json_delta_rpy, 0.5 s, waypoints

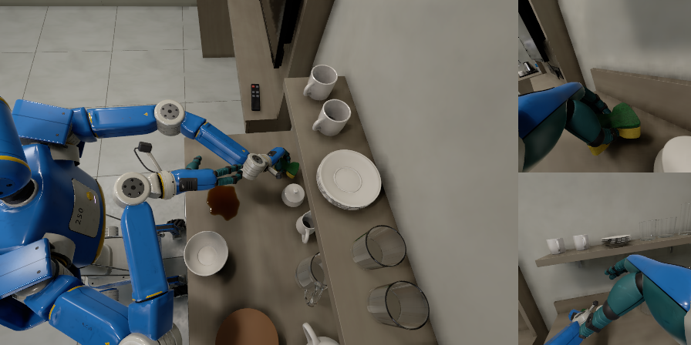R 538 -24 410, 53 61 -58, 83 -51 22, 96, tips 15 -12 123, 21 106 124, 4 106 125. L 821 110 58, 51 -15 -85, -49 -86 -14, 28, tips 16 -23 124, 21 -64 125, 4 -67 125. Base. Camera 511 -365 1067, 17 41 -90, 97 -21 9

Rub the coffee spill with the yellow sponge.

{"right": {"position": {"x": 0.1, "y": 1.6, "z": -0.1}, "rotation": {"roll": 0.2, "pitch": -0.1, "yaw": 0.0}}, "left": {"position": {"x": -72.6, "y": -4.8, "z": 0.0}, "rotation": {"roll": -0.4, "pitch": 0.2, "yaw": -20.2}, "grip": 0.20, "thumb": {"thumb_x": -0.2, "thumb_y": -1.7, "thumb_z": 0.1}, "index": {"index_x": 0.1, "index_y": 3.1, "index_z": 0.0}, "middle": {"middle_x": 0.1, "middle_y": 5.1, "middle_z": -1.1}}, "base": {"forward": 0.0, "left": -0.2, "turn_left": 0.0}}
